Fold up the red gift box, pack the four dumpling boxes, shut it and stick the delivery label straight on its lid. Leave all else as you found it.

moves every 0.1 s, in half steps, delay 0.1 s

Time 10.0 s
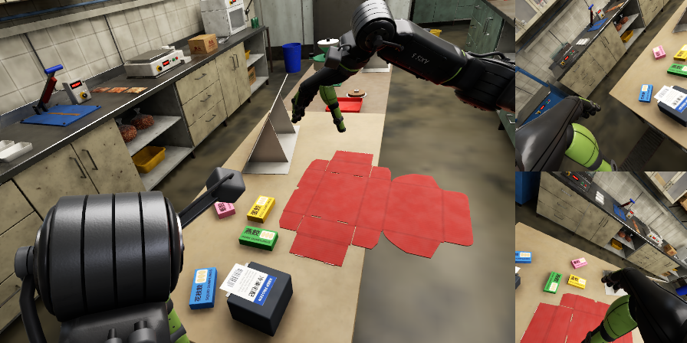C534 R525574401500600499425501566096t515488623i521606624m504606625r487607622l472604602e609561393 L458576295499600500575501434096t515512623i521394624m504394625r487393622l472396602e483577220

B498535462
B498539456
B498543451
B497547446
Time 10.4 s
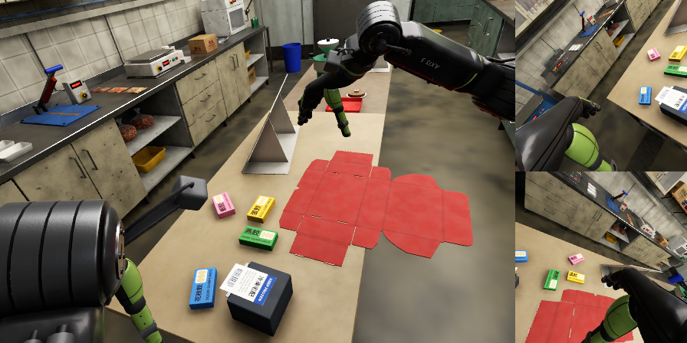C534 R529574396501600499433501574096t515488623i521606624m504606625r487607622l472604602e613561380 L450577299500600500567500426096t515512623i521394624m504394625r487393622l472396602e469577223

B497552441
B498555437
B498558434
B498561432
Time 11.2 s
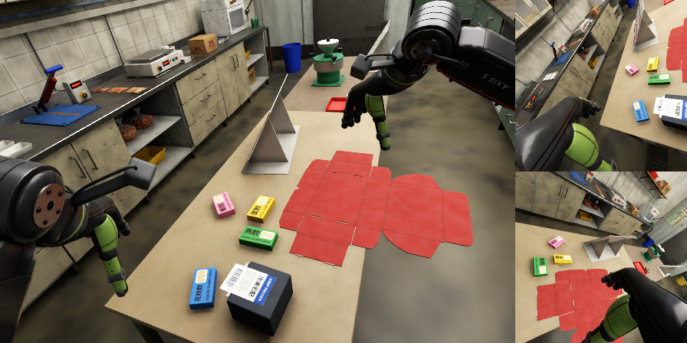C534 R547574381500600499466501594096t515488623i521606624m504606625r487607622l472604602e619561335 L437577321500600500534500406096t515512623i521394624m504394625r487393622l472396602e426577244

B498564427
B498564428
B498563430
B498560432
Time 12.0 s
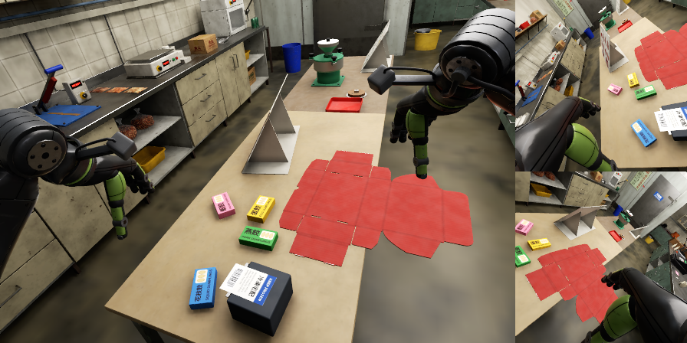C534 R558574360500600499505501600096t515488623i521606624m504606625r487607622l472604602e605561286 L434577348500600500495500400096t515512623i521394624m504394625r487393622l472396602e392577283

B497543451
B498538457
B498533463
B498527469
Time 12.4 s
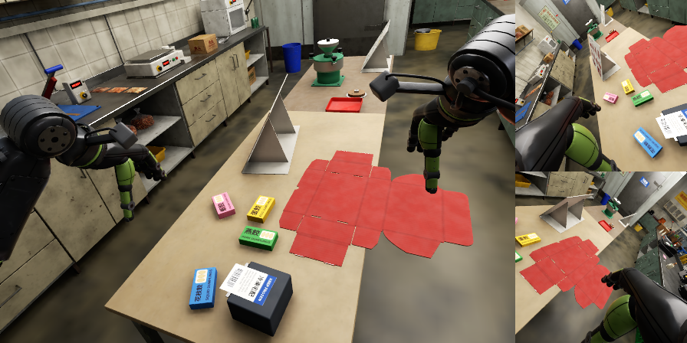C534 R560574349500600499523501597096t515488623i521606624m504606625r487607622l472604602e596561271 L436577359500600500477500403096t515512623i521394624m504394625r487393622l472396602e384577300

B498522475
B499516481
B499510488
B500505495
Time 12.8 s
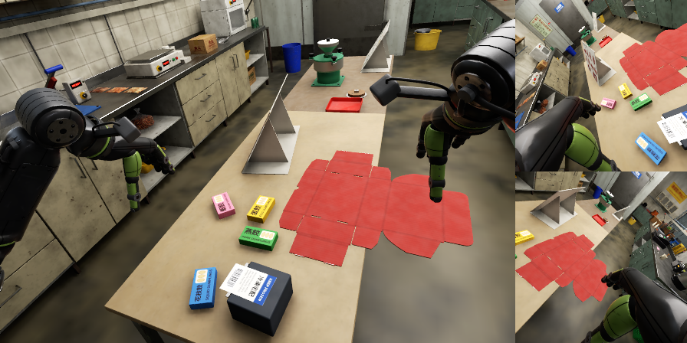C534 R561574345500600499530501595096t515488623i521606624m504606625r487607622l472604602e590561263 L437577364500600500470500405096t515512623i521394624m504394625r487393622l472396602e381577309

B500504499
B500508499
B500515497
B500522496
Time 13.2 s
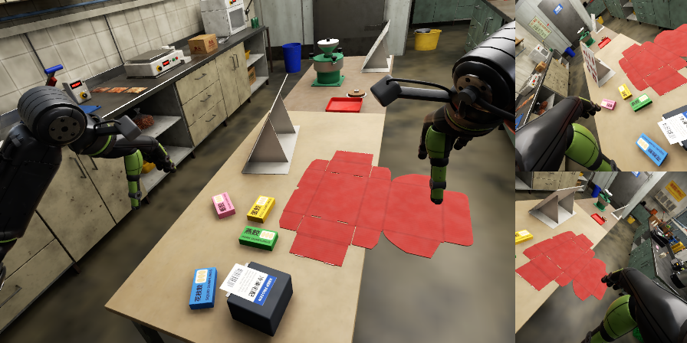C534 R561574344500600499531501595096t515488623i521606624m504606625r487607622l472604602e587561263 L438577365500600500469500405096t515512623i521394624m504394625r487393622l472396602e380577311

B500528495
B500534494
B500539492
B500544491
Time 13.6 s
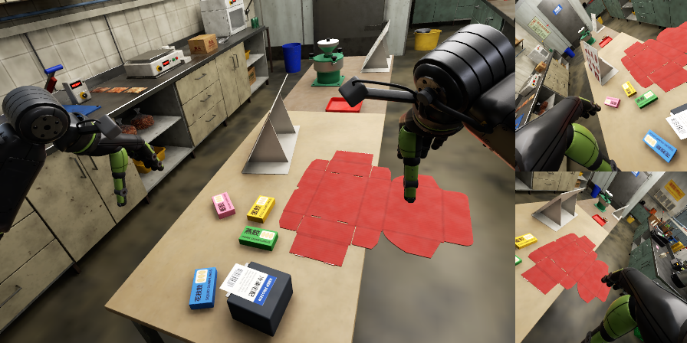C534 R551574347500600499533501595096t515488623i521606624m504606625r487607622l472604602e577561265 L428577369500600500467500406096t515512623i521394624m504394625r487393622l472396602e370577316

B501549491
B501553490
B501556489
B500559488
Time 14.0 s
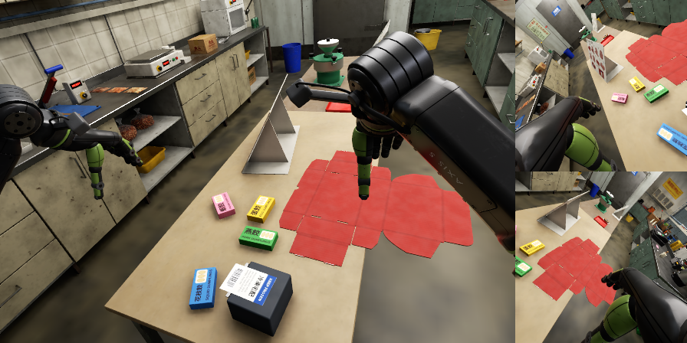C534 R535574351500600499535501594096t515488623i521606624m504606625r487607622l472604602e559561269 L413577377500600500465500406096t515512623i521394624m504394625r487393622l472396602e353577326

B500562488
B501563488
B501564488
B501564488
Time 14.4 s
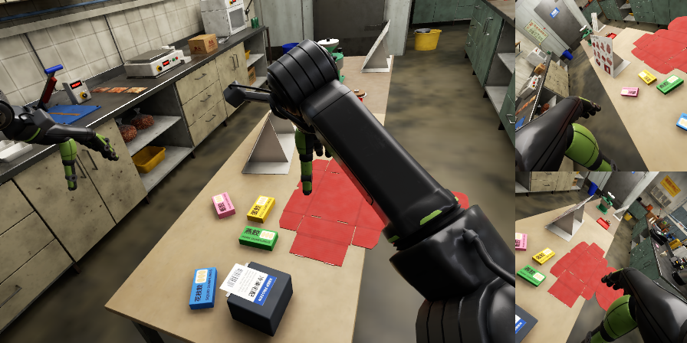C534 R514574357500600499539501592096t515488623i521606624m504606625r487607622l472604602e535561274 L393577388500600500461500408096t515512623i521394624m504394625r487393622l472396602e332577338

B501563488
B500562488
B500560488
B501558489
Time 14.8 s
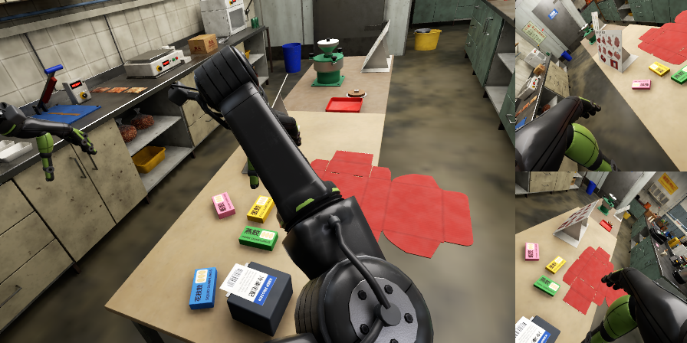C534 R493574365500600499542501591096t515488623i521606624m504606625r487607622l472604602e511561281 L373577400500600500458500409096t515512623i521394624m504394625r487393622l472396602e310577353

B501554490
B500550490
B500546491
B500542492
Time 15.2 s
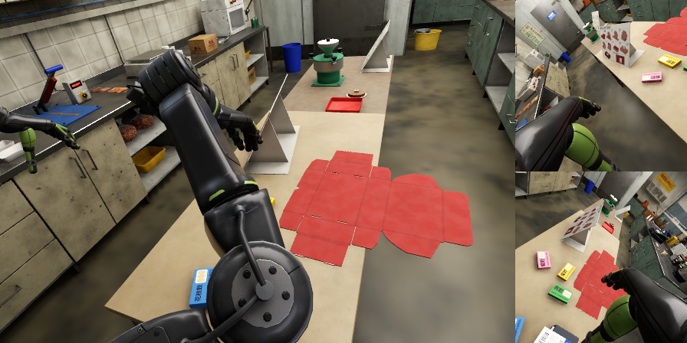C534 R475574372500600499545501589096t515488623i521606624m504606625r487607622l472604602e490561287 L356577411500600500455500411096t515512623i521394624m504394625r487393622l472396602e292577365

B500536493
B500530494
B501524496
B501518497
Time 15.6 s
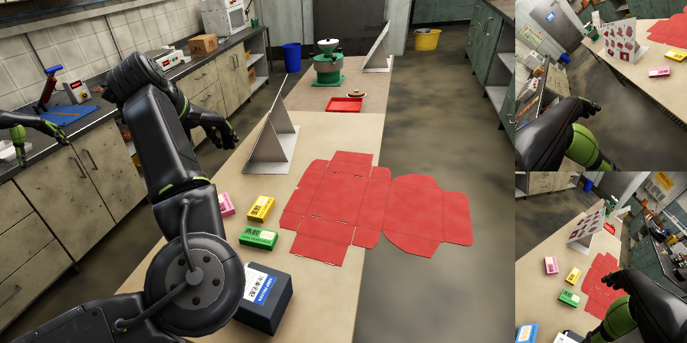C534 R463574377500600499547501588096t515488623i521606624m504606625r487607622l472604602e477561292 L345577418500600500453500412096t515512623i521394624m504394625r487393622l472396602e280577375

B500511498
B500505498
B500503497
B500507492
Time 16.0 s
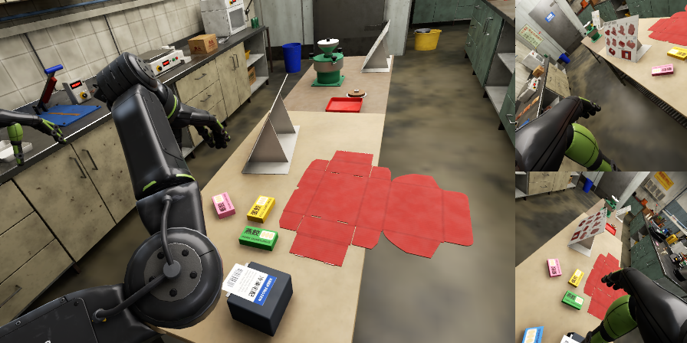C534 R459574379500600499548501588096t515488623i521606624m504606625r487607622l472604602e472561294 L341577421500600500452500412096t515512623i521394624m504394625r487393622l472396602e276577378

B500513485
B501519478
B502525473
B502530467
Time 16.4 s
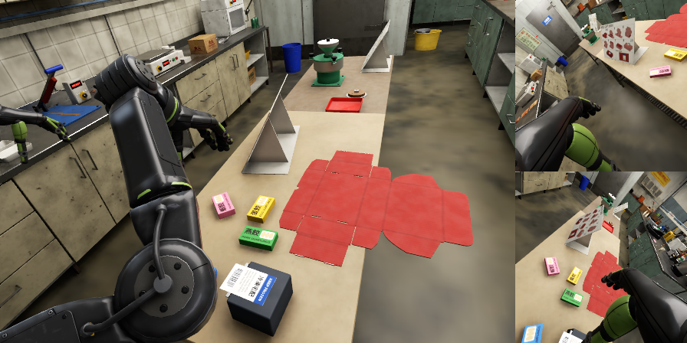C534 R460574376499600499551501586096t515488623i521606624m504606625r487607622l472604602e468561291 L344577423500600501449500414096t515512623i521394624m504394625r487393622l472396602e276577383

B503534461
B503539455
B504544450
B504548445
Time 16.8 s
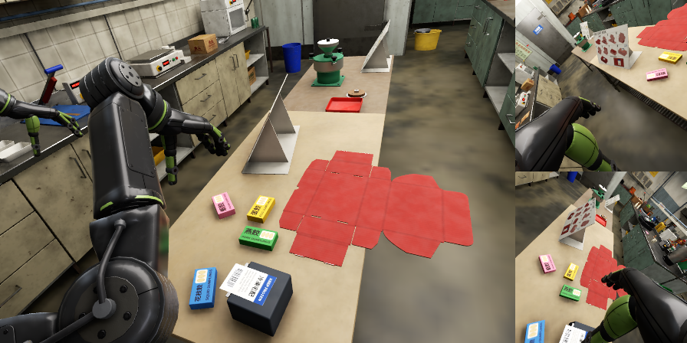C534 R459574373500600499559501581096t515488623i521606624m504606625r487607622l472604602e458561286 L348577431500600500441500420096t515512623i521394624m504394625r487393622l472396602e277577399

B505551441
B506554437
B506557434
B506560432
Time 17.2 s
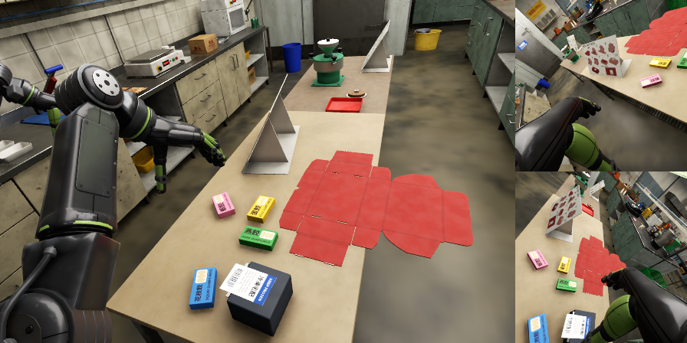C534 R456574364499600499574501567096t515488623i521606624m504606625r487607622l472604602e441561280 L359577442500600500426500433096t515512623i521394624m504394625r487393622l472396602e283577423

B507562430
B507563427
B507564426
B507565426
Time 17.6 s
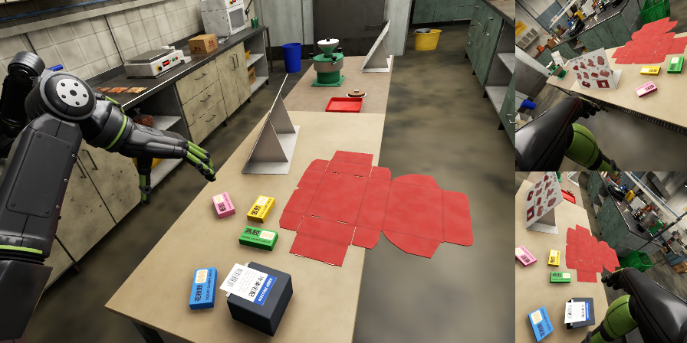C534 R452574355499600499586501550096t515488623i521606624m504606625r487607622l472604602e419561276 L374577453500600500413500450096t515512623i521394624m504394625r487393622l472396602e295577450

B507565426
B507564427
B507562428
B507561430
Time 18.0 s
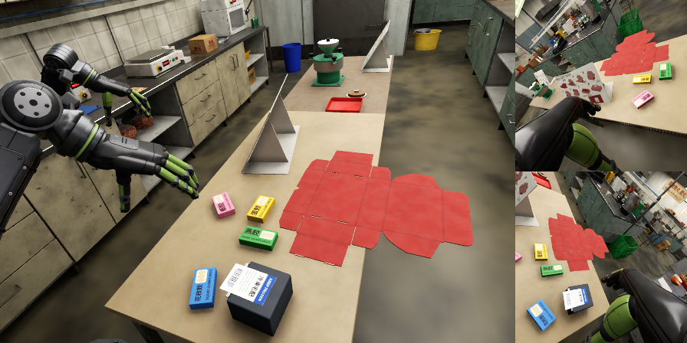C534 R446574348499600500596501530096t515488623i521606624m504606625r487607622l472604602e396561278 L391577460500600500404500471096t515512623i521394624m504394625r487393622l472396602e314577475

B506559432
B506557435
B505554439
B505550443
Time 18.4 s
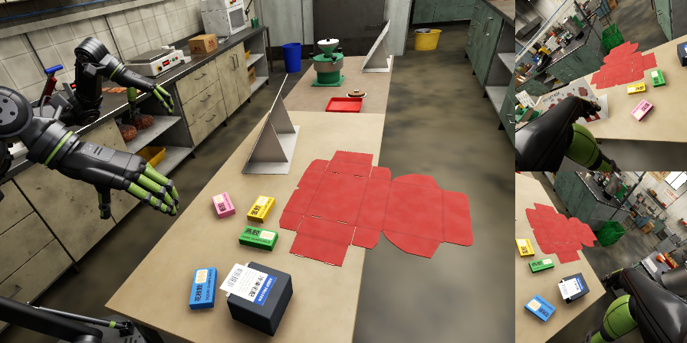C534 R440574343499600500599501512096t515488623i521606624m504606625r487607622l472604602e375561284 L407577463500600500401500488096t515512623i521394624m504394625r487393622l472396602e336577494

B504546447
B504542451
B503538456
B503533462
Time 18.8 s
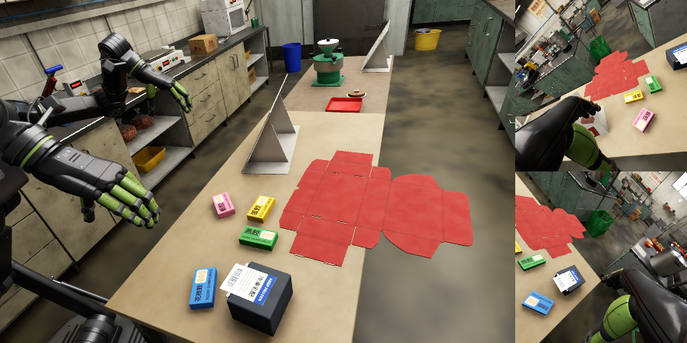C534 R433574339499600500600501495096t515488623i521606624m504606625r487607622l472604602e360561292 L421577463500600500400500505096t515512623i521394624m504394625r487393622l472396602e356577505

B502528469
B501522475
B501517480
B501512486
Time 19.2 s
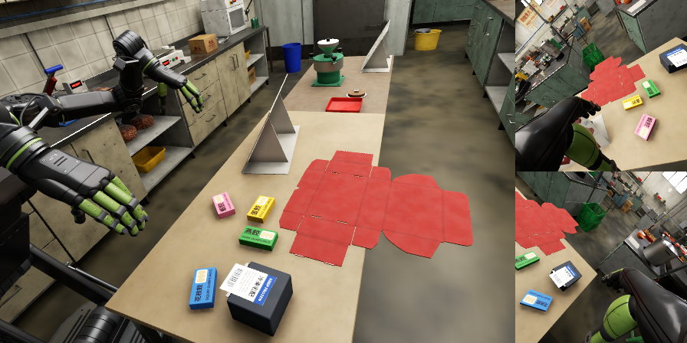C534 R428574337499600500599501483096t515488623i521606624m504606625r487607622l472604602e352561297 L431577462500600500401500517096t515512623i521394624m504394625r487393622l472396602e369577510

hold
B500504497
B501509494
B502517488
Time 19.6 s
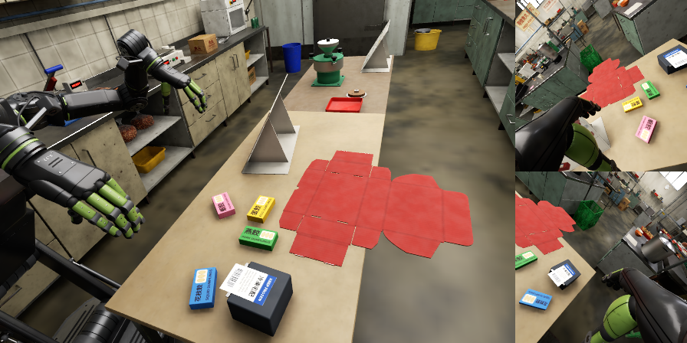C534 R427574337499600500598501480096t515488623i521606624m504606625r487607622l472604602e349561299 L433577462500600500402500520096t515512623i521394624m504394625r487393622l472396602e372577511

B502526482
B503535476
B504542471
B505548467
